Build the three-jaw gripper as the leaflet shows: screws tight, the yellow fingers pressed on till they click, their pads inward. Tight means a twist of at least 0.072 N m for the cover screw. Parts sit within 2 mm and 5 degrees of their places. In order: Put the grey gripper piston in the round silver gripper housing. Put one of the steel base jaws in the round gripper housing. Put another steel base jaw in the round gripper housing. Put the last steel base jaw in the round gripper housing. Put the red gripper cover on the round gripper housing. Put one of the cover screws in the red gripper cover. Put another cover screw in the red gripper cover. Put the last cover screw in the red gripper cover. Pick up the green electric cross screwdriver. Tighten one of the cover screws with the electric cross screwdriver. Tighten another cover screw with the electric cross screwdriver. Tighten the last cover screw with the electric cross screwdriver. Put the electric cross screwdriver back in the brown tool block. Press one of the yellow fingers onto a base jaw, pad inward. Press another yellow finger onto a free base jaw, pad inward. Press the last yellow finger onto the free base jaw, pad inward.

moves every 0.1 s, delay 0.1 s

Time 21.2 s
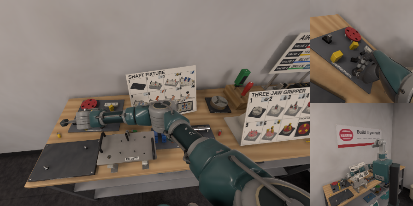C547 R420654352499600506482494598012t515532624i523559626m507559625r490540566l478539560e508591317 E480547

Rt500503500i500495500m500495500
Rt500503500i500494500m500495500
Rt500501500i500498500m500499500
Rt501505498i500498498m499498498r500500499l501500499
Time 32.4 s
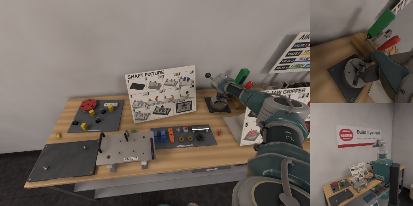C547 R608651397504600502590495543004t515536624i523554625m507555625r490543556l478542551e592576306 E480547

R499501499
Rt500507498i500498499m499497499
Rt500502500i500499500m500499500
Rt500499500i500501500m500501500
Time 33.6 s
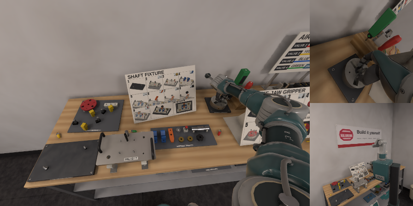C547 R608652398504600502590495543024t515527624i523566625m507566625r490541559l478540554e592577306 E480547

R499492498r500498504l501499504e500495501
R499485498
R499479498
R499476498r500501502l500500501
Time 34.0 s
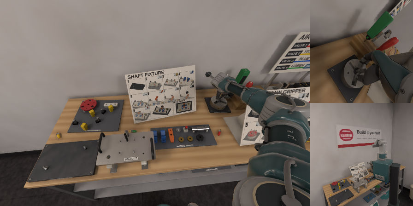C547 R608649397504600502590495543024t515527624i523566625m507566625r490539564l479539559e593575305 E480547

R499477498
R499481498
R500488499
hold
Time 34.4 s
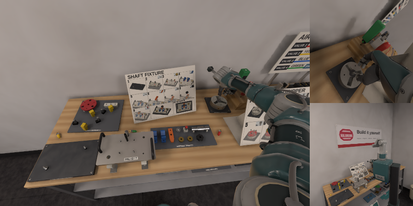C547 R608640397505600502590495543024t515527624i523566625m507566625r490540565l478539560e595571304 E480547

hold
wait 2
Rt500496501i500506501m499497498
Rt499484503i498519503m498484486
R499499498t499471501i495530501m499479470
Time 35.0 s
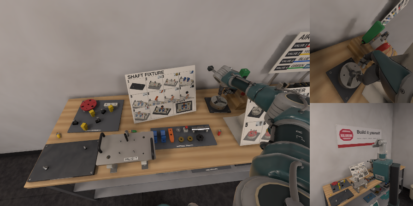C547 R608640398504600502590495543025t515526624i523567626m507566624r490540565l478539560e595571304 E480547

Rt500467498i496532497m500482459
Rt501475496i494521495m501492465
Rm501498482
Rm501499494
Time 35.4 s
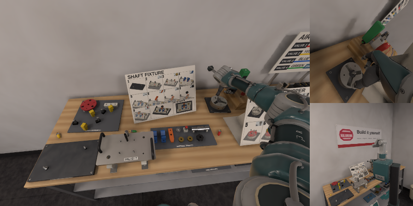C547 R608640397504600502590495543064t515493624i519602625m506543583r490540565l478539560e595571304 E480547

Ri498501500m500500497
hold
Rt499506502i499494502
R494496497501497499500t500513502i500486502
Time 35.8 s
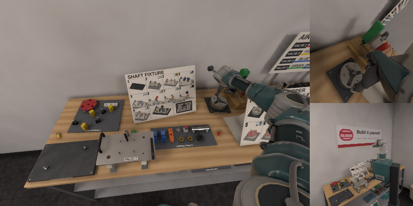C547 R608640397504600502590495543072t515488623i515606624m506543575r490540565l478539560e595571304 E480547

R487492495503494498500t500517501i500489501
R480487493504491498500t500512500i500489500
R476484492505488497500t500509500i500489500
R469481492506485496500t500510500i500488500
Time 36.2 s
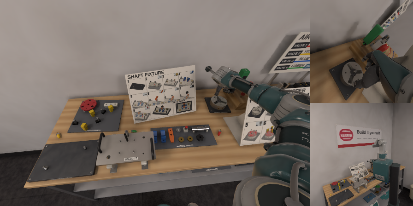C547 R603637396506600506586492550049t515504625i515592625m506543575r490540565l478539560e599570301 E480547

R463479491507482496500t500514500i500488500
R459476490508480496500t500510500i500489500
R459476489508479496500t500509500i500488500
R459476489507479496500t500508500i500489500
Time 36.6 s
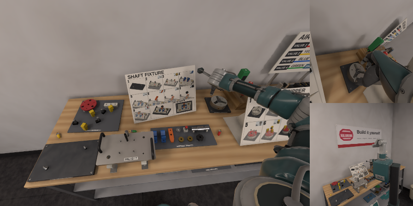C547 R589628394509598518570481568029t515516625i515578625m506543575r490540565l478539560e604566295 E480547

R459476489507480496500t500509500i500494500
R459476490507480496500t500503500i500496500
R459476490505480496500t500504500
R460475490503480496500t500503499i500494499m500500499
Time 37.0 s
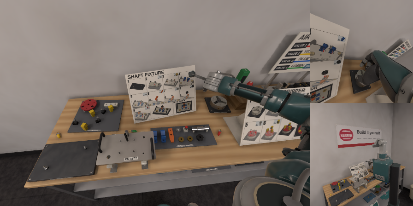C547 R571618390508595531546469583016t515525625i515568626m506543575r490540565l478539560e608564290 E480547

R460475491501481496500t500502500i500499500
R460476491500481496500t500501500e500493502
R459476491500480496500m500501500
R459475491500480496500
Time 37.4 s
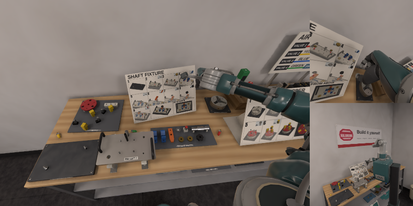C547 R555608387505594535518465592012t515527625i515566626m506543574r490540565l478539560e608562290 E480547

R460476491499481496500
R462477491499482496500
R466479492500484497500
R472483493500487498500
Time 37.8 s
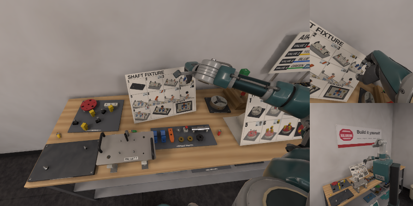C547 R538598384501594535490465593013t515527625i515567626m506544574r490540565l478539560e607561293 E480547

R478486495500490498500
R487491496500493499500
hold
hold
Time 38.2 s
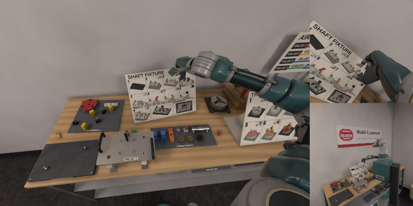C547 R529593382498594535474466590013t515527625i515567626m506544574r490540565l478539560e605560295 E480547

hold
hold
hold
R498500499
hold
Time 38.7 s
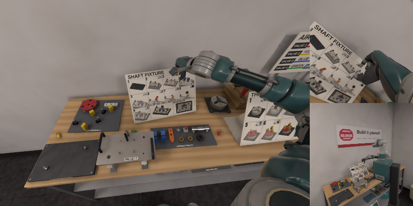C547 R529593382497594535474466590013t515527625i515567626m506544574r490540565l478539560e605560295 E480547

hold
R500500498
hold
hold
B500502500
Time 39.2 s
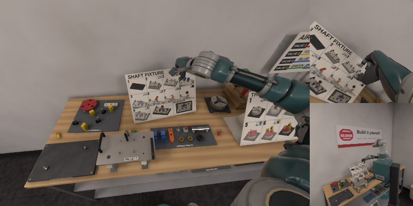C547 R529593382498594535474466590013t515527625i515567626m506544574r490540565l478539560e605560295 E480547

B502509500
B505521500
B508534501
B511545502
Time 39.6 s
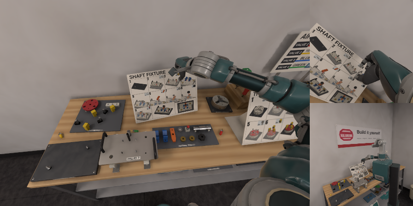C547 R528593382497594535474466590013t515527625i515567626m506544574r490540565l478539560e604560296 E480547

B513553502
B514559501
B515563501
B516565501
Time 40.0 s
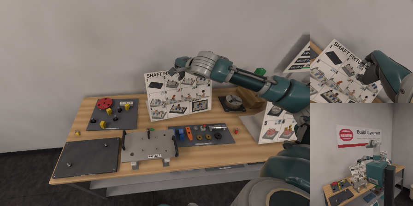C547 R528593382498594535474466590013t515527625i515567626m506544574r490540565l478539560e608560296 E480547

B515563501
B514559501
B512552501
B511544501
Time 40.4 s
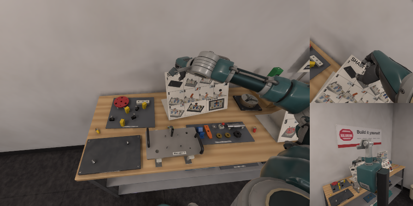C547 R529593382498594535474466590013t515527625i515567626m506544574r490540565l478539560e609560296 E480547

B508533501
B505522500
hold
hold
